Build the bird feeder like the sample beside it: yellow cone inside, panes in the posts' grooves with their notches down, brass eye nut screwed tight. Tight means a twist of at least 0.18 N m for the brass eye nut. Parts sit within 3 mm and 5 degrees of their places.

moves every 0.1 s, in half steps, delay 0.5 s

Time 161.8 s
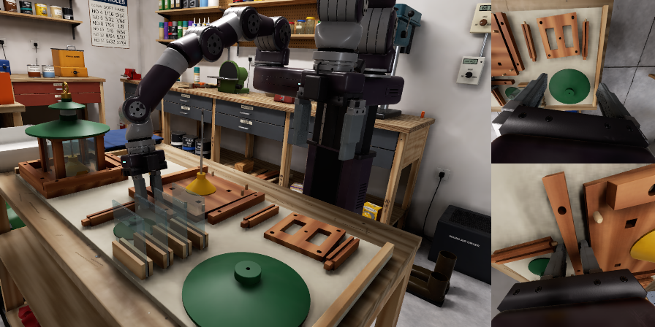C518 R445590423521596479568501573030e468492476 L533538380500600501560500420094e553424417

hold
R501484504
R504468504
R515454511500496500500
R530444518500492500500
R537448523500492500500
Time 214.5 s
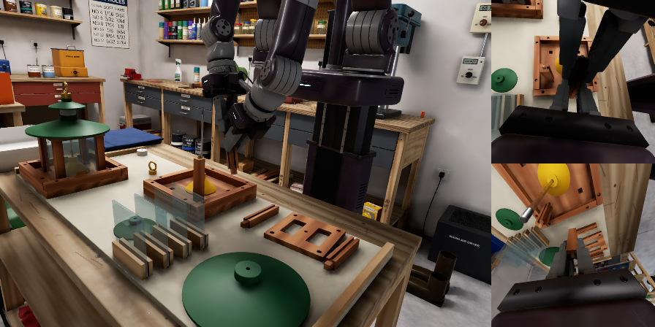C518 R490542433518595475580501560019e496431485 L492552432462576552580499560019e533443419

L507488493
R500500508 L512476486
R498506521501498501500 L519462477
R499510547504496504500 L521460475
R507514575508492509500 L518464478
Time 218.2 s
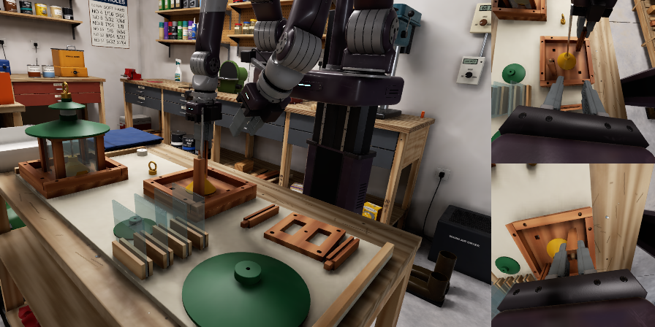C518 R470564466500600499565501576019e482441484 L498541424462576553580499560036e540435417

R501500501500500500510
R501500501500500500509
hold
hold
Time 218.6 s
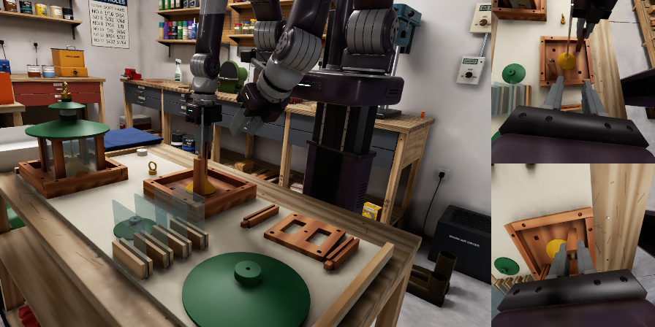C518 R470565466500600499565501576019e482441484 L498541424462576553580499560036e540435417

hold
hold
hold
R501484501 L506496489497496500500
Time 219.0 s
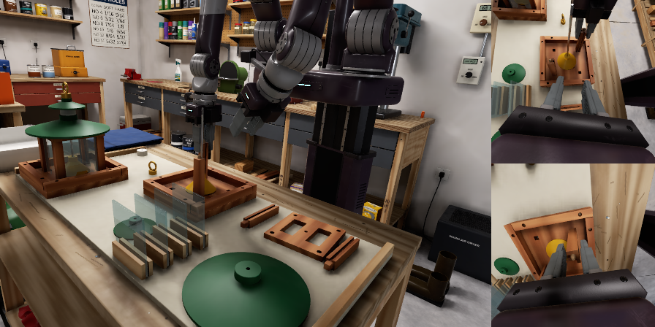C518 R470565466500600499565501576029e482441484 L498541424462576553580499560036e540435417

R501470501 L513492472494492503500
R501456501500498500500 L522488444486480505500
R507450502500496500506 L530484421478468506500
R526458493499488501500 L532480414478464509500
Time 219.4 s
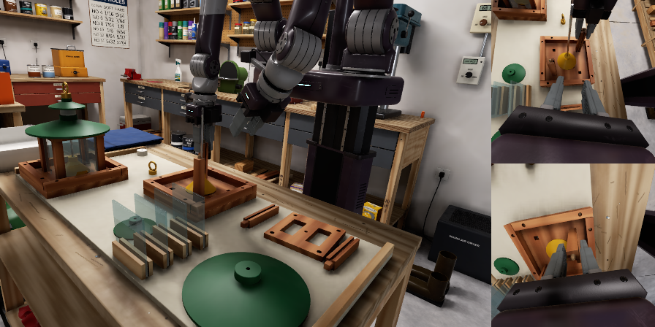C518 R470565466500600499565501576028e482441484 L498541424462576553580499560036e540435417

R550472484497478503500 L531480418480464510500
R578492472495460507500 L527484429483472508500
R596510463492442510500 L522488447488484505500
R601522456492428512500 L514490465
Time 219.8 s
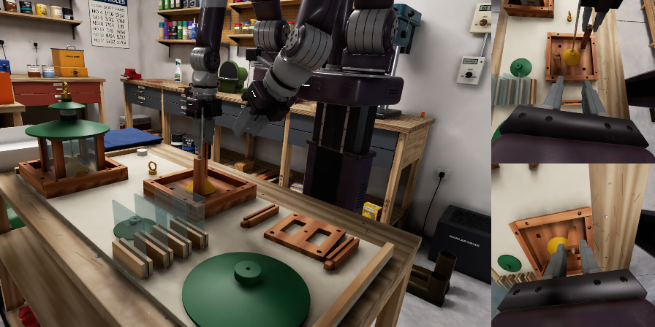C518 R470558466500600499564501577028e485434487 L501539415454578542573506568036e548431417

R596524448494422514500 L508494482
R585526439495422515500 L503496494
R568526429495422518500
R553528416496422520500 L500498503
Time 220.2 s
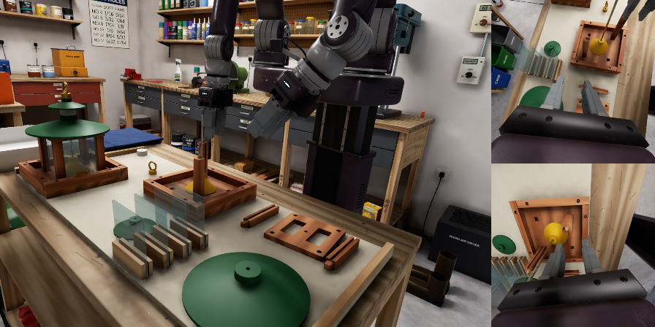C518 R483554461496600496544505589034e497432484 L507536398442579520555520581036e556429417

R540528404498424518500
R529536395499430520500
R519546396499438520500
R508554417499456514500
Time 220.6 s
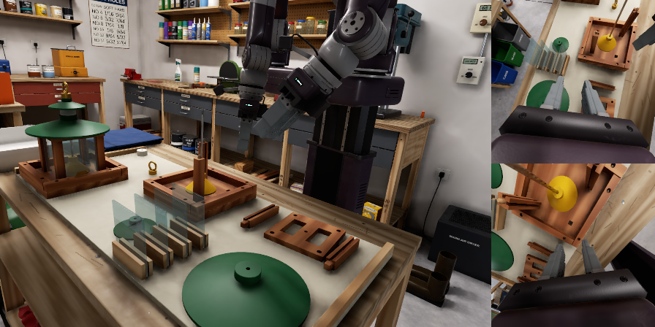C518 R503559448489599488487510599034e514440481 L509535394441579518554521582036e557429416

R500560441500472508500
R493556463498486504500
R492548480
R493534490
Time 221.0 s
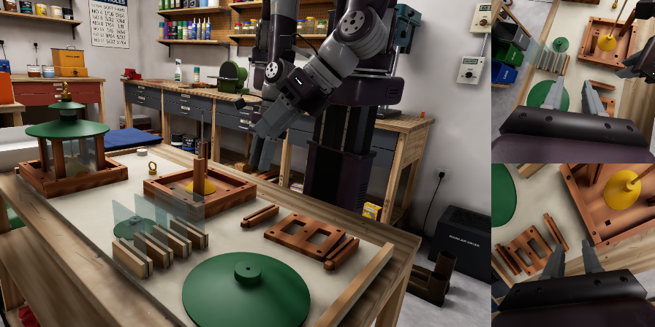C518 R511567426482596481437504578034e520453470 L509535394441579518554521582036e557429416

R496520496
R497508497
R499502501
hold
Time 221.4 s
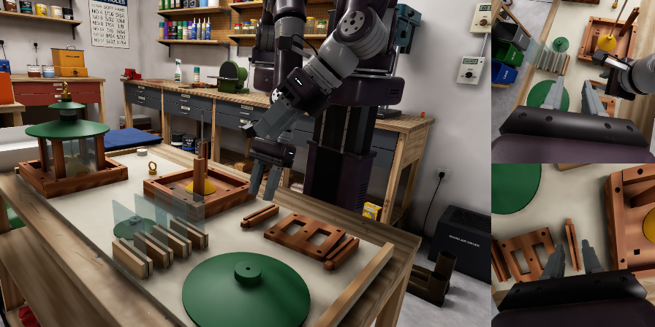C518 R511579415480596478424499565034e521466463 L509535394441579518554521582036e557429416

hold
hold
R499508501
R496516498
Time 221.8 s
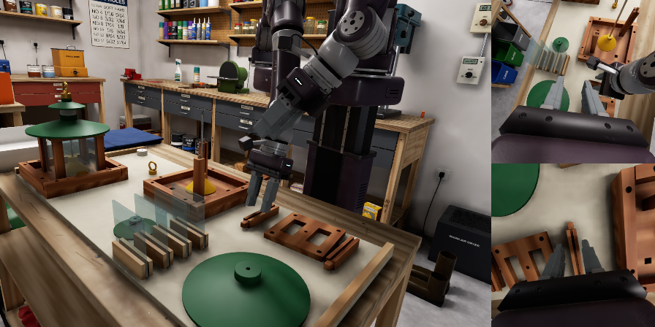C518 R510583413481595478424500565034e520469463 L509535394441579518554521582036e557429416

R493524495497498500500
R493526495
R496520498
R497512500
hold
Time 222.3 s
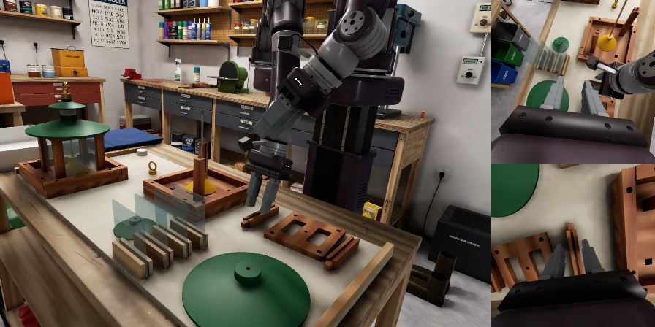C518 R510585413481595478424500565034e520471462 L509535394441579518554521582036e557429416

hold
R501498501
R501498501500500500466
hold
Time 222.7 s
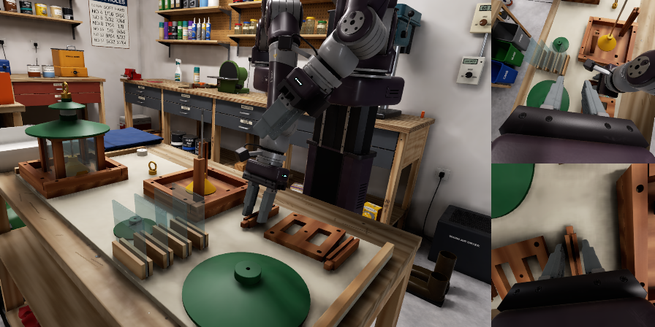C518 R508590412481595476423500564034e519476462 L509535394441579518554521582036e557429416

hold
hold
hold
hold
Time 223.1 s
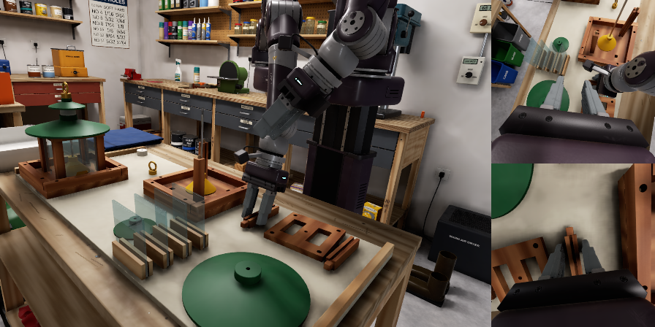C518 R508590411481595476423501564030e519476462 L509535394441579518554521582036e557429416

R500486503500502500500
R500470503500506500500
R496456501502522496500
R490450501503542489500
R483450494507560480500
R478454491507570472500
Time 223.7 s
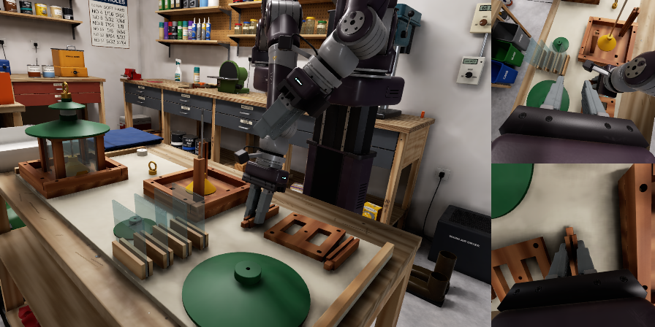C518 R508589412481595477424501565019e519475462 L509535394441579518554521582036e557429416

R479460489504570463500
R481464485502568458500
R481464482496564452500
R482464481489560450500
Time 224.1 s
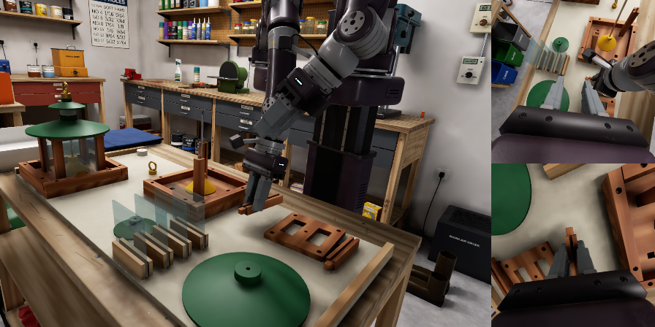C518 R507581411482597482440504580019e518469461 L509535394441579518554521582036e557429416

R481462477484554450500
R481462477480548451500
R478460476475542458500
R477462478476534465500
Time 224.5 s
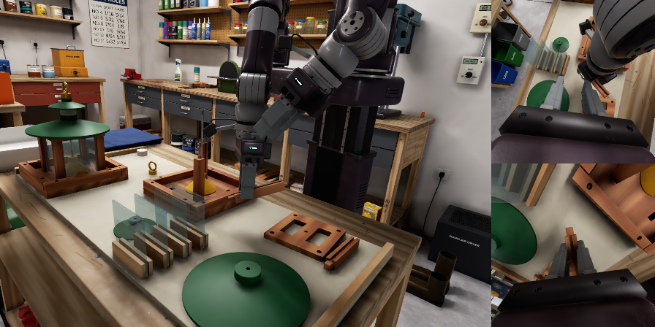C518 R501572407507599489497512599019e505463460 L509535394441579518554521582036e557429416

R475462479479524474500
R478464482484516482500
R484472488492508491500
R489484497
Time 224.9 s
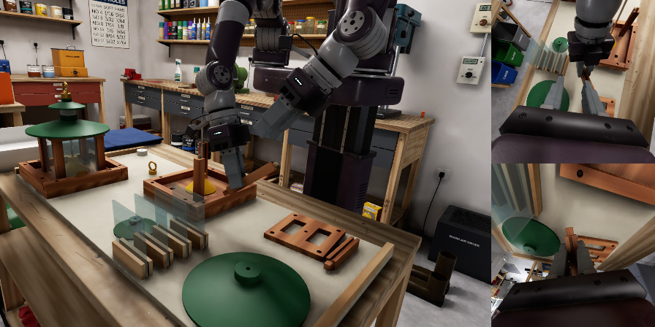C518 R497564402533588467538519590019e493461465 L509535394441579518554521582036e557429416

R494492500
hold
hold
hold
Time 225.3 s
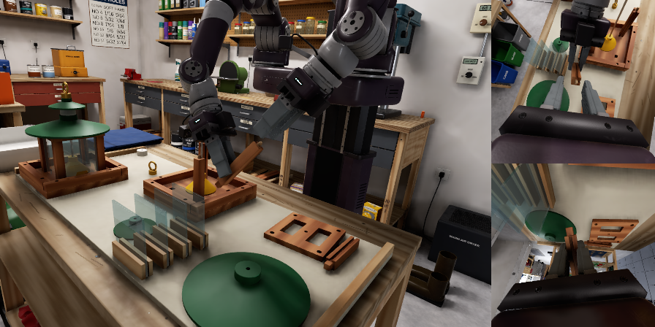C518 R493557398540579453552523582019e489461468 L509535394441579518554521582036e557429416

R501498504
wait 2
L494506505500498500500
L485516508
L476526509
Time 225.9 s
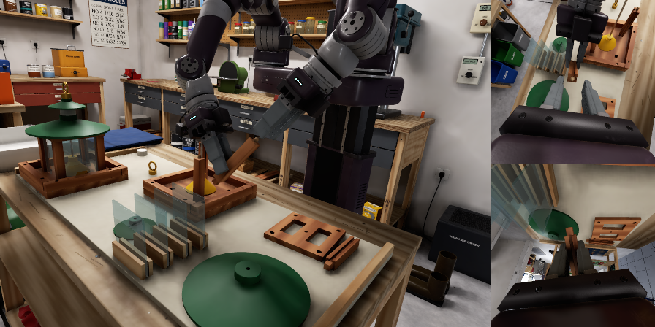C518 R491556397540579453552523582019e488460468 L509535394441579518554521582036e557429416

L471532510
L474530510
L483520508
L493508507
L498500504
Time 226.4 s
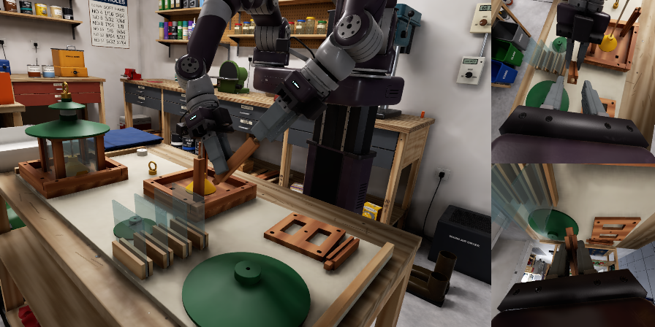C518 R492556397540579453552523582019e488460468 L507538395441579518553521582036e554432415

hold
L501498501500500500464
hold
L500498503
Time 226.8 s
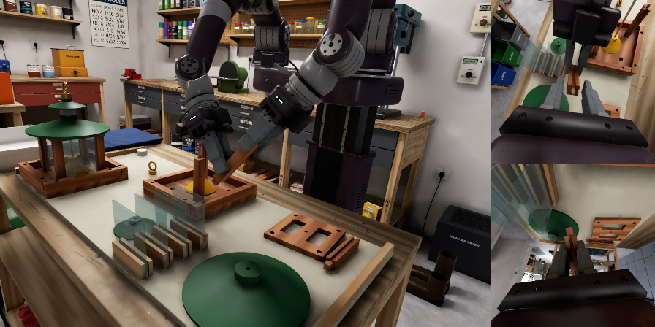C518 R491556397540579453552523582019e488460468 L502544396441579518553521582036e551436414

hold
hold
hold
hold
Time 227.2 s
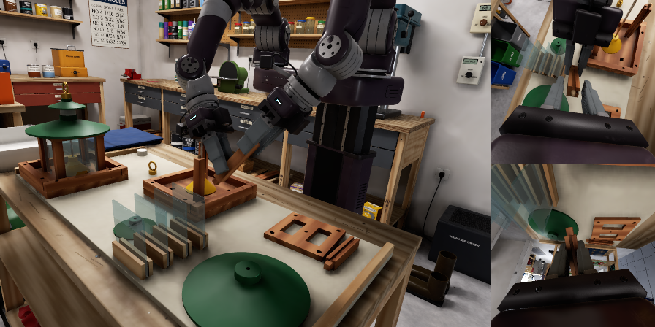C518 R492556397540579453552523582019e488460468 L502544396441579518553521582019e551436413

R501498501500502500517
hold
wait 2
R500496506
R495488510
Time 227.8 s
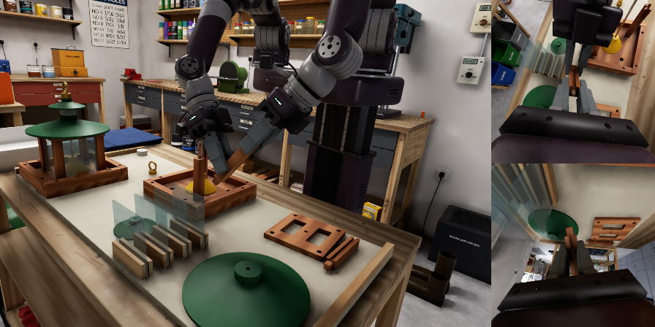C518 R492556397540579453552523582021e488460468 L502544396441579518553521582019e551436413

R489478515500498500500
R485466522
R482460530501500501500
R478452547508500500500
R483448567517500498500 L498498504
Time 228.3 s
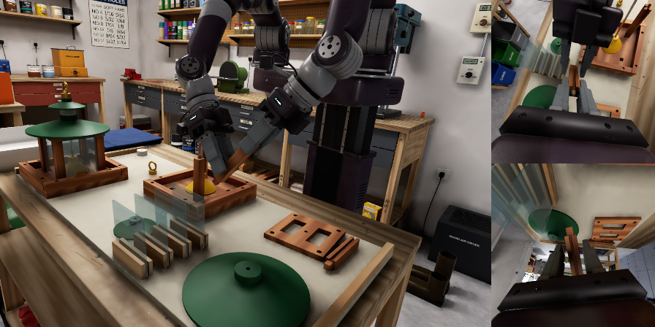C518 R491555398540579453553522582036e488459469 L502544396441579518553521582019e551436413

R496454596526500493500 L491500511499504499500
R512466622532500487500 L478502520499510499500
R521480633527504488500 L453506535496526498500
R525490631519510494500 L432510544493542495500
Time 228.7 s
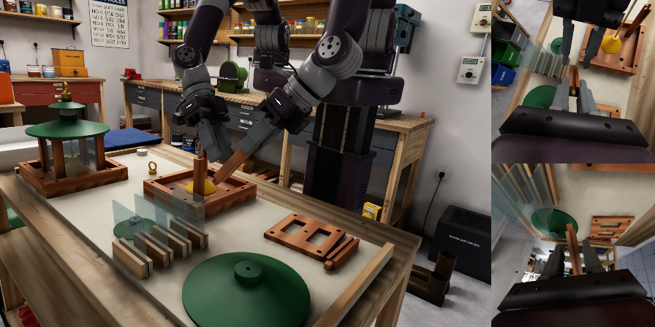C518 R488548403539579454553522582036e486450473 L502544396441579518553521582019e551436413

R517496631510514505500 L416508544489558491500
R500500630506516513500 L412508543486570488500
R480502629507516523500 L418508540482574486500
R462504627511518530500 L425508539478574488500
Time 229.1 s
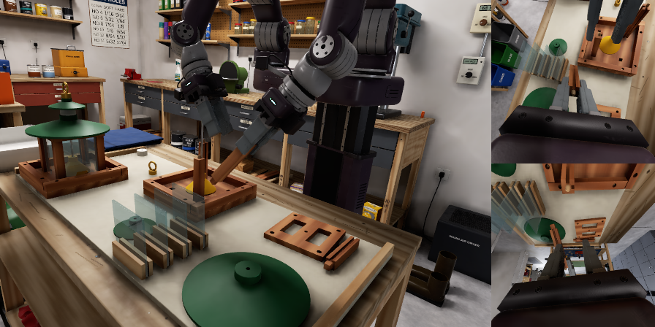C518 R488540425544584468555504584036e485437483 L498545399443580521558521579019e546437414

R445506629522518536500 L432508544474574489500
R434510626534516537500 L437510552471572489500
R437522618538512530500 L443510563466570490500
R444534608537508523500 L450510573463568496500
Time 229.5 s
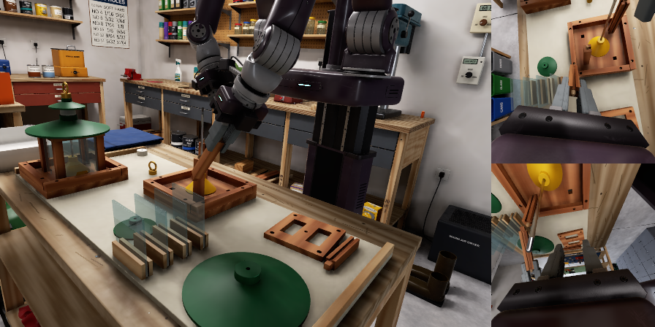C518 R489539452535588468564502577036e489426498 L480547408463586536589520542019e529442416

R458542587528506515500 L458510582463562498500
R473548568518504508500 L465510589466554501500
R488546552 L472514585473540503500
R495540539 L478520574483526502500
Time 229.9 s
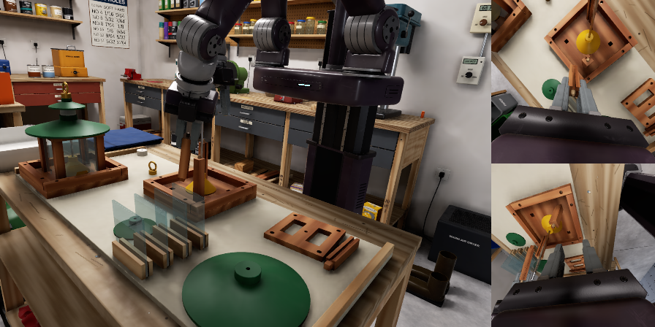C518 R477541479509598482572507569036e488419506 L465550418492595530598514484019e513448427

R500528524 L486528550491512502500
R501516513 L492534529
R501508504 L497528511501500501500
L501518501
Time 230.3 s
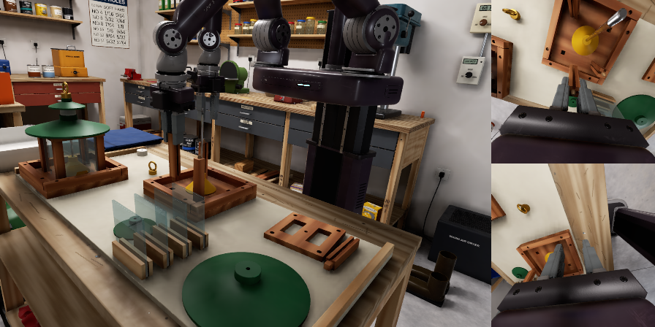C518 R468550496501600499575500567036e477425504 L456553436501600505581502441019e506449446

L503508500
hold
hold
hold
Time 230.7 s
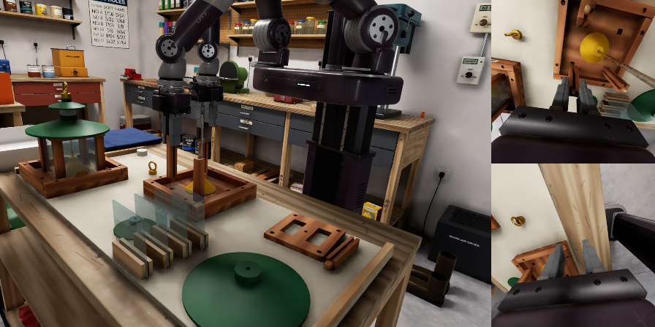C518 R467555501500600499575501567036e476429507 L453559447501600499576499435019e503454452

hold
hold
hold
hold
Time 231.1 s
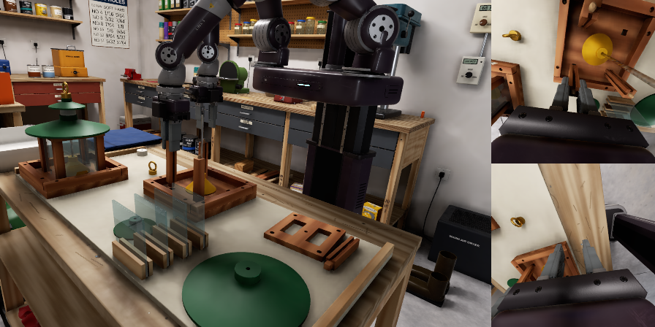C518 R467556501500600499575501567036e476429507 L453561447500600500576500435019e503455452

hold
R504498499
L503498497
R504498499 L504498496
hold
